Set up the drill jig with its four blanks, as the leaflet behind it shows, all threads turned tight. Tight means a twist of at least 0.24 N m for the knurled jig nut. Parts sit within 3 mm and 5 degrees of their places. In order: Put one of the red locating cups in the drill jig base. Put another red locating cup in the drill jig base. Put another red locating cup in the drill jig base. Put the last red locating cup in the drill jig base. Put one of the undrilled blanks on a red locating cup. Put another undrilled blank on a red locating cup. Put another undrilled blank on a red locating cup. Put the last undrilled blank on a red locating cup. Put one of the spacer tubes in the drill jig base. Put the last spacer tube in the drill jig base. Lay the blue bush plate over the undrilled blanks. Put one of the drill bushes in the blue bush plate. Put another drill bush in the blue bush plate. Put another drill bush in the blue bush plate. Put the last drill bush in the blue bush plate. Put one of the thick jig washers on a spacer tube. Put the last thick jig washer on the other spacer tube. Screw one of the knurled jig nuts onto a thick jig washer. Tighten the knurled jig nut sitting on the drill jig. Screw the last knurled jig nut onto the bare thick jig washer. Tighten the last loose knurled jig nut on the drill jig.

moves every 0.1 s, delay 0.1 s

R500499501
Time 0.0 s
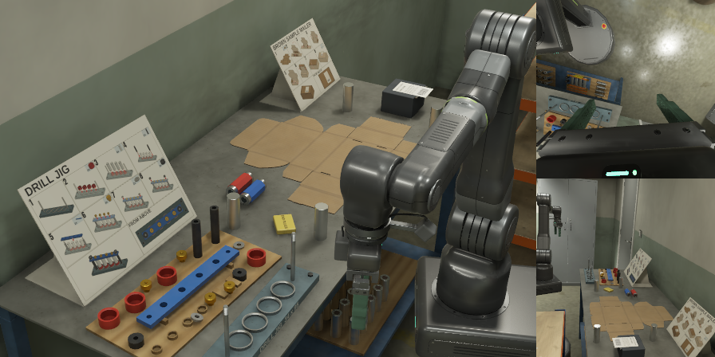C531 R543697485500600500485500401110e603615551

B501502495
B504506482
R500500501 B507513465
B510518450
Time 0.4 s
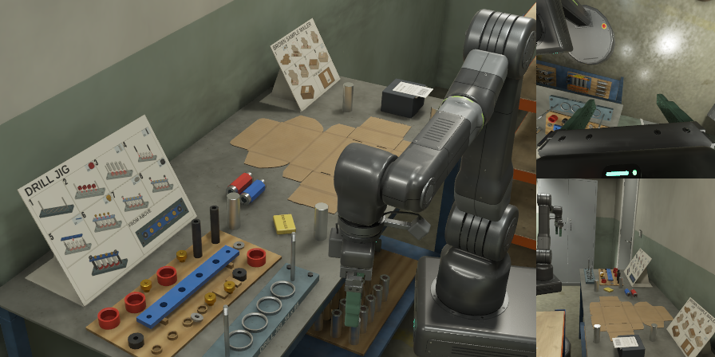C531 R540696486500600500482500402110e602615551

B513522439
B515524434
B515524433
B513522439
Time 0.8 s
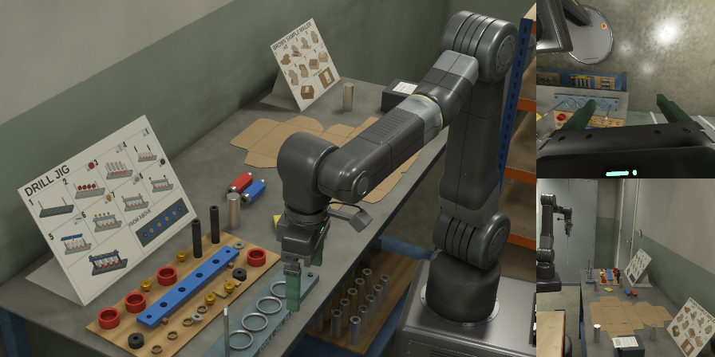C531 R519697495500600500464500407110e593615548

B510518449
B507513463
B504507480
hold
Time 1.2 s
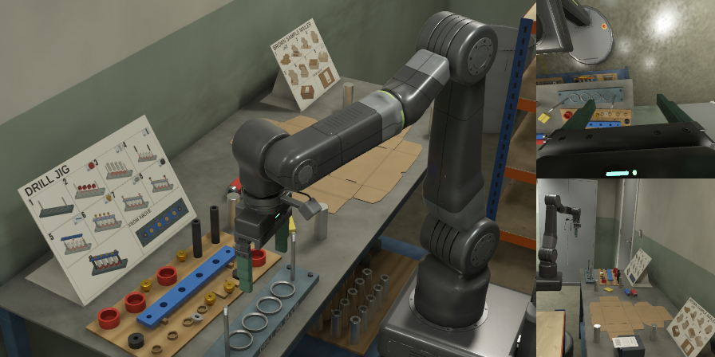C531 R504697505500600500452500412110e584615547

hold
hold
hold
hold
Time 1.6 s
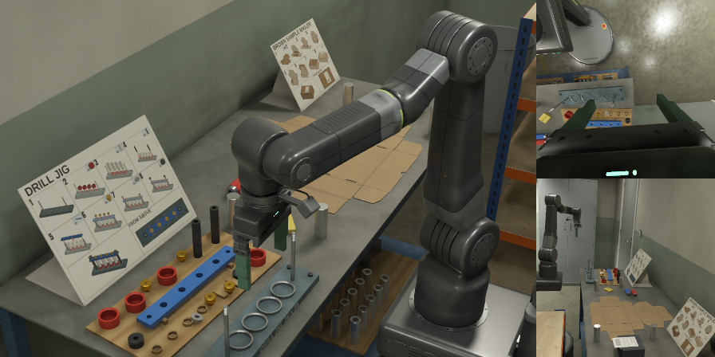C531 R504697505500600500451500413110e584615547

hold
hold
R497504508500500500460
R492511517500499500460
R484519528500498500460
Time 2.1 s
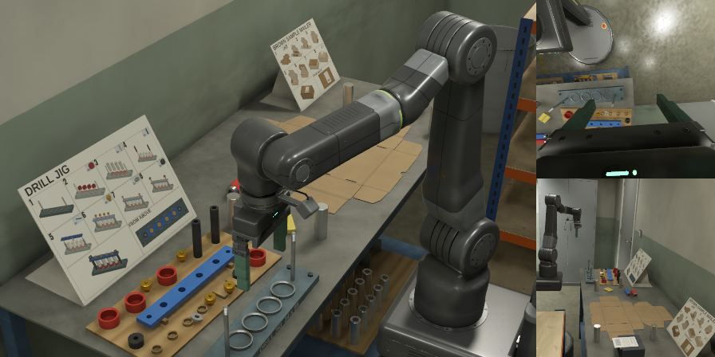C531 R504697506500600500452500413110e583615547

R479525536500498500464
R476530543500498500500
R474532546500497500500
R473532548500496501500
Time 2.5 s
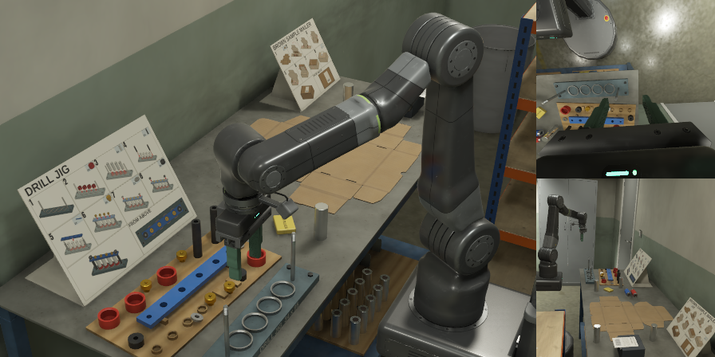C531 R495708520500600500454500411060e577616548

R473532548500496501500
R474532547500496500500
R474533547501496500500
R473533547501495501500
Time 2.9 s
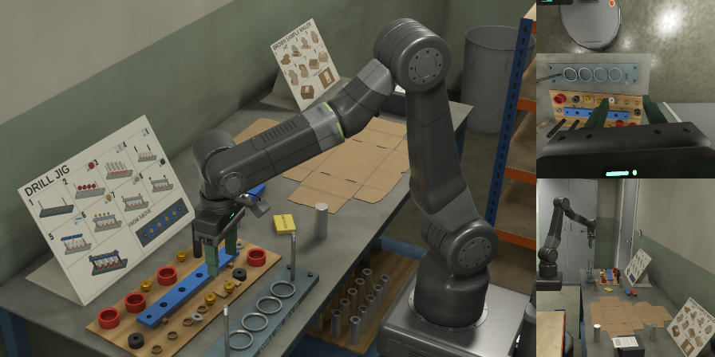C531 R483722540501600499459500409060e564620549

R473533547500495501500
R473532547500496501500
R473532547500496501500
R474532546501495501500
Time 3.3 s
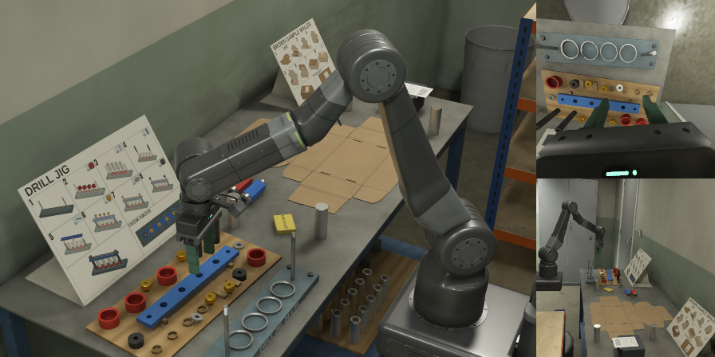C531 R471736560500600499465500406060e548626554

R474533546501495500500
R474533546500496500500
R473533546500497501500
R475532544501497501500
